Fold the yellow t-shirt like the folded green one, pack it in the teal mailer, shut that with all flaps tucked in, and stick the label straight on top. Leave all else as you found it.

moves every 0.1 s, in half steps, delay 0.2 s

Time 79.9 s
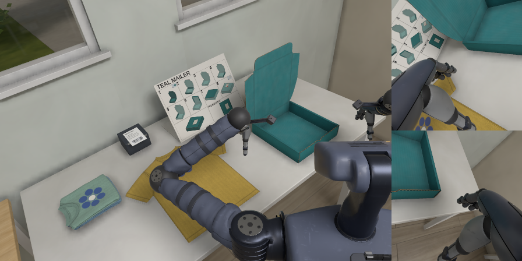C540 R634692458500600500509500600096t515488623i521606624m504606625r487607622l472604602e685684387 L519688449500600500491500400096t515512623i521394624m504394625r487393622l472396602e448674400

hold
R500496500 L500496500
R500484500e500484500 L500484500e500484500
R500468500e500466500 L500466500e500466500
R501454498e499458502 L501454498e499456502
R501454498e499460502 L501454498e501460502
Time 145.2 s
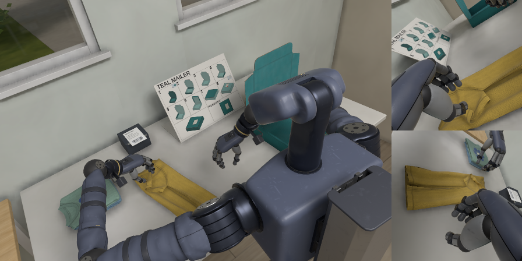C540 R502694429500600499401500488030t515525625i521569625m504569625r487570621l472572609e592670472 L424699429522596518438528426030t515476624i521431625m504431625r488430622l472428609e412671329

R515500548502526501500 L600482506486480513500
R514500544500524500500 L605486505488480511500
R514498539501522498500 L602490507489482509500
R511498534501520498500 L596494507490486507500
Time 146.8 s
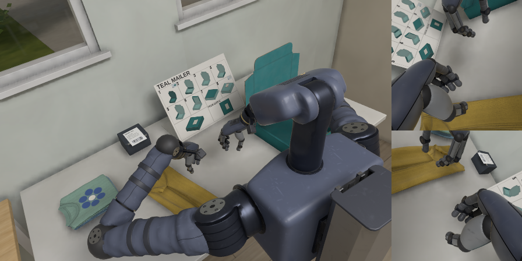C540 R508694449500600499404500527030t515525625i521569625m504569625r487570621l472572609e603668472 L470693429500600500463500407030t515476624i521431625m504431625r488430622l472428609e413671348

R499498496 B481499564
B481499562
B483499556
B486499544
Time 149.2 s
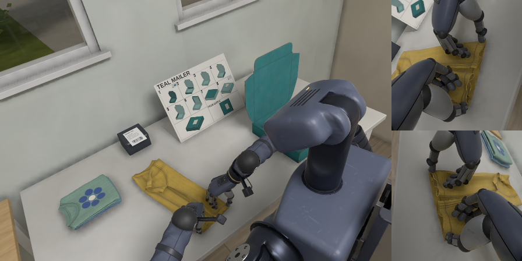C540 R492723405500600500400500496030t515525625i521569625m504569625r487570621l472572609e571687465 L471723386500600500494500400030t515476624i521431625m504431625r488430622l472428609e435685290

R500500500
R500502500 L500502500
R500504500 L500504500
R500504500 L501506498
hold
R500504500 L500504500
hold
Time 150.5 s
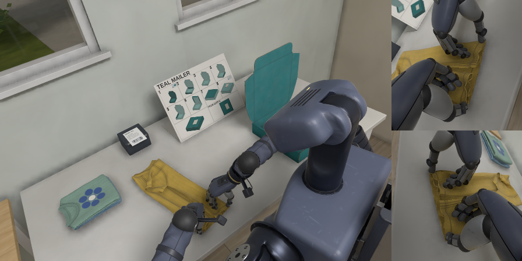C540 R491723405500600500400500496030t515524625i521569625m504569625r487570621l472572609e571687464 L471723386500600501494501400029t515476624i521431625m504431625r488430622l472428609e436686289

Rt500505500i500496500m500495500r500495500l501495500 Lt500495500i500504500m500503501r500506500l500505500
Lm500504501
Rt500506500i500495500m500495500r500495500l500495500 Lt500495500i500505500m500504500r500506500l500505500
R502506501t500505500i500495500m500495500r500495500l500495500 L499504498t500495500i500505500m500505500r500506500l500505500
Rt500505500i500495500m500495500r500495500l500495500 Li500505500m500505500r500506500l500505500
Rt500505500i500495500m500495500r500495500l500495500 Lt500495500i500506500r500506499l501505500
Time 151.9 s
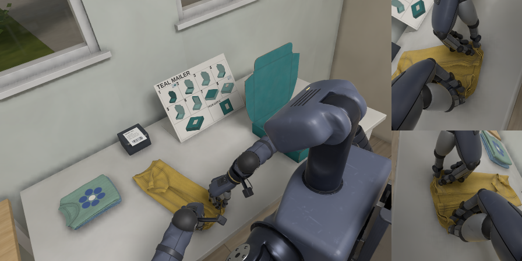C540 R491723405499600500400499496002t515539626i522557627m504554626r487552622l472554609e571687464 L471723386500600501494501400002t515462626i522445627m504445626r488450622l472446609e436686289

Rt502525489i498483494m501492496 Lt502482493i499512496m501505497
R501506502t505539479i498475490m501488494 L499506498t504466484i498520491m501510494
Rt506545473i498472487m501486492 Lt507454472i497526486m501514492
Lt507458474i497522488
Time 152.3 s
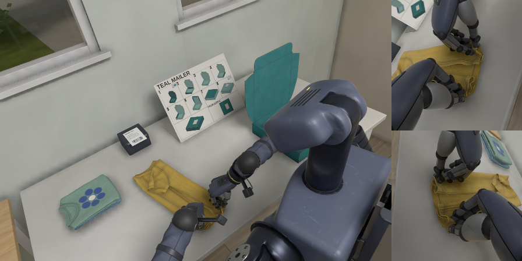C540 R491723405499600500400499496000t515540625i521557626m504553626r487547622l472549609e571687464 L472723386500600501493501400000t514459625i521452625m504446626r488453622l472451609e436686289

Li497520489m503514493
Rt505545473 Lt509469480
hold
hold
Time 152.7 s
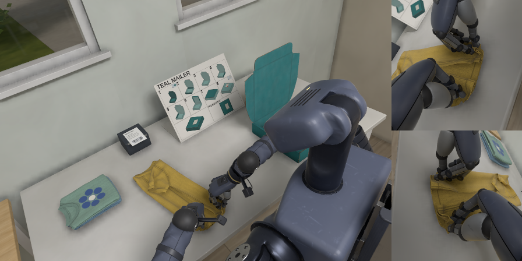C540 R491723406499600500400499496000t517540625i522556627m509553626r487547622l472549609e571687464 L472723386500600501493501400000t513447621i521456623m503448625r488453622l472451609e436686289

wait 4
L500506500
R500508500
hold
Rm496486493
hold
hold
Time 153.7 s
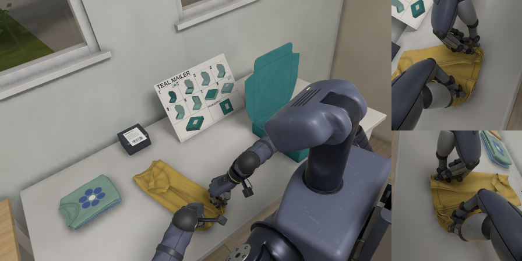C540 R491723405499600500400499496000t517540625i522556627m509553626r487547622l472549609e571687464 L472723386500600501494501400000t513447621i521456623m505448625r488453622l472451609e436686289

R502506501
R501502502 L498500499
R501488504 L496488501498500499500
R500472506499500498500 L495474503
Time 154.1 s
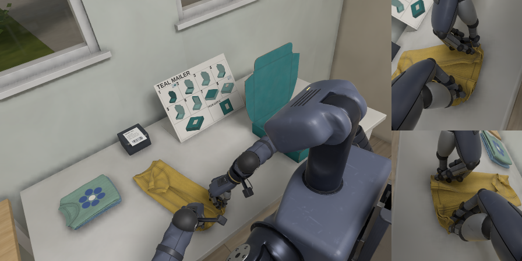C540 R491723405499600500400499496000t515540625i521556627m502553626r487547622l472549609e571687464 L472723386500600501494501400000t513447621i521456623m505447625r488453622l472451609e436686289

R498460506499500498500 L496460505498500499500
R496456505499500498500 L496454505496500499500
R494454505497500497500 L496454505
R494456505497500497500 L496456505497502497500
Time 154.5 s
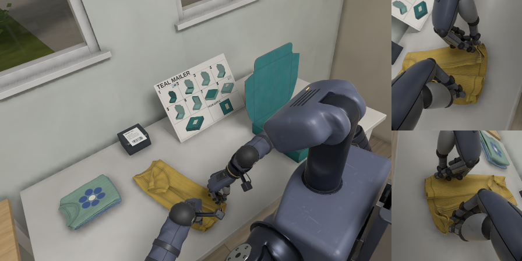C540 R491718406501600500400501496000t515540625i521556627m502553626r487547622l472549609e570684466 L471718386500600499494499400000t513447621i521456623m505447625r488453622l472451609e434684291

R497462503499500498500 L497462503
R498470501499500498500 L497472503499500498500t503496498i499500499m500505498r500496500l500496500
R498484501 L498486501t502498498i500499500m499504499
Lt503489494i500504498m499506498r500497500
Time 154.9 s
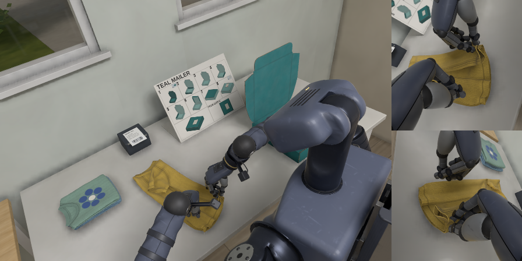C540 R490708407503600498400503496000t515540625i521556627m502553626r487547622l472549609e567679467 L470708387502600497493497400000t513447621i521456623m505447625r488453622l472451609e432680295

L500500500t503488494i501504499
Lt501497498i501500501m500503499
Lt500503500i501497501m500501500
R502506499 Lt499510501i501493502m500495501r499494501l499494501
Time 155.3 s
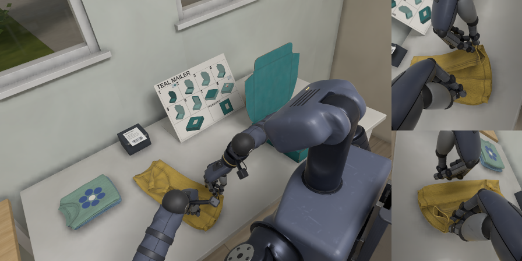C540 R490706407503600497400503496000t515540625i521556627m502553626r487547622l472549609e566678467 L470707387503600497493497400000t513447621i523455624m502448626r488449622l472447609e431679296

R502510499 L501502498t499522502i502481504m499484502r500488500l499486501
R502514499501500502500 L499504498501500502500t499531502i504471504m500477501r500477501l501480500
R503516497 L499506498t500527501i503475503m501486499r501483500l501484499
R503518497501500502500 L499506498502500501500t500514500i500484500m501490499r500488499
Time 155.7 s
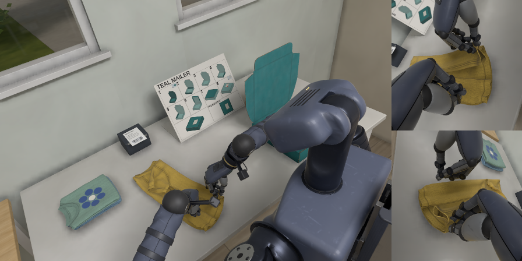C540 R490708407504600497400503496000t515540625i521556627m502553626r487547622l472549609e566679467 L470707387503600497493497400000t511455621i523452625m502442626r487443622l471441610e431679296

R503518497 L499508498502500501500t501505501i499493499m501495500l500494499
R505520497501500502500 L501508498501498502500i498498498
R505522497503500503500 L501508498501498502500t502500501i497500498m501499500
R502522499 L499508498502500501500
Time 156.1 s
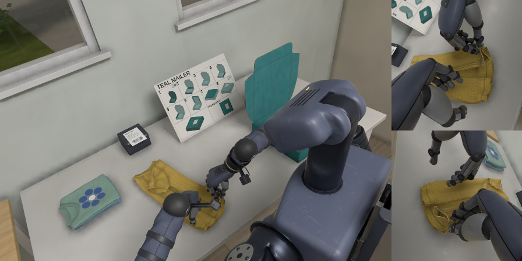C540 R491712407501600498400501496000t515540625i521556627m502553626r487547622l472549609e568681467 L469708387501600498493499400042t512482623i525425628m503424626r487424621l472423609e432680294

R503520497 L499508498502500501500
R503520497 L497508497i499500500
R504520499 L499508498
R504518501e508502500 L499508498t501500500i499500499m500501499
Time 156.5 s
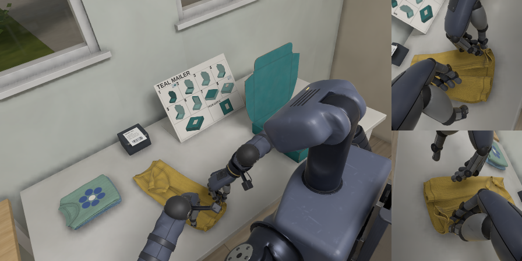C540 R492717406500600500400500496000t515540625i521556627m502553626r487547622l472549609e570684466 L469710386500600500494500400042t514482624i522425626m504424626r487424621l472422609e432680292

R502516499 L499508498
R502514499 L498508499t501500501
R502512499 L498506499
hold
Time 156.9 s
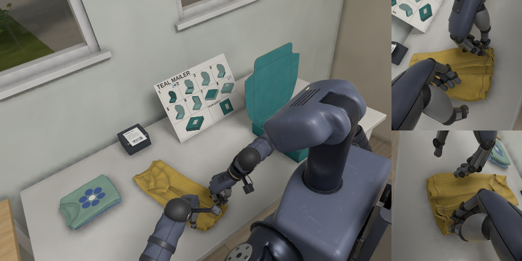C540 R492721406500600500400500496000t515540625i521556627m502553626r487547622l472549609e571685465 L468712386500600500494500400042t514482624i521425625m504425625r487424621l472422609e433681291

hold
hold
L507504506502496501500t501497499r500502500l500502500
L515508515504490501500t501491499i500503500m500502500
L520516518504482501500t500497499i500501500m500501500
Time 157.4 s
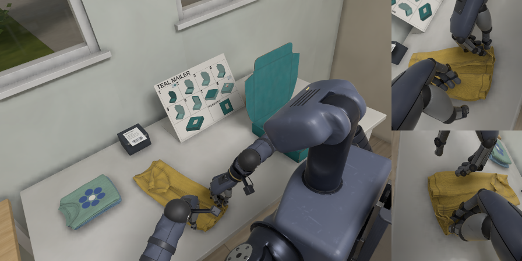C540 R493722406500600500400500496000t515540625i521556627m502553626r487547622l472549609e572686465 L468712386500600500494500400042t515482625i521425625m504425625r487424621l472422609e433681291

L519522520506478500500t500492499i500504500m500502500
R500502500 L515528515506484500500t500504500i500500501
L507530506504490501500t500504501
L502528501i500499500
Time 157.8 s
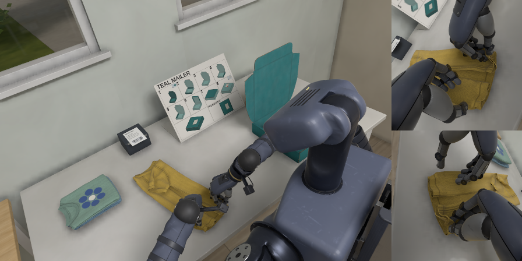C540 R493722406500600500400500496000t515540625i521556627m502553626r487547622l472549609e572686465 L472716390500600503506503400034t515475624i521427625m504426625r487426621l472424609e435687295

L502524499m500499500
L500514500
hold
hold
